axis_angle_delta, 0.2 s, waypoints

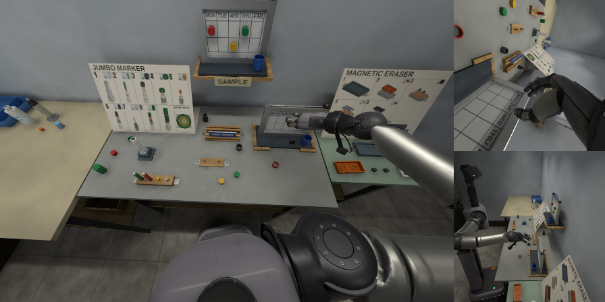R 431 -338 999, 75 -15 -64, 21 98 1, 35, tips 13 16 104, 20 63 105, 5 63 105, -8 34 55. Base. Head -12 59. Camera 116 -16 1411, 51 -10 -86, -20 -98 0

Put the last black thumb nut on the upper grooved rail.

position: -0.7 -2.5 -6.1; rotation: 0.38 0.40 -0.83 0.6; gripper: 3.5; thumb: 0.0 0.0 0.0; index: 0.0 -0.1 0.1; middle: 0.0 0.0 0.0; ring: 0.0 0.0 0.0
base: 0.0 0.0 0.0
